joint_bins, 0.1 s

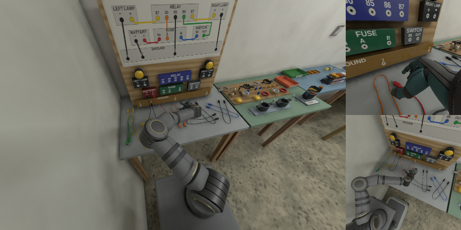R joints -43 68 -74 113 138 51 -34, 595 -89 70, 53 46 -72, 65 -76 0, 30, tips 13 10 104, 13 69 105, 5 37 62. Torso joints 518. Base. Head -15 48. Camera 16 138 668, 65 -17 -74, -26 -97 0

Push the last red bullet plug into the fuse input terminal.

127 132 132 127 139 124 129 97 128 128 128 128 128 128 128 128 128 128 128 128 128 128 128
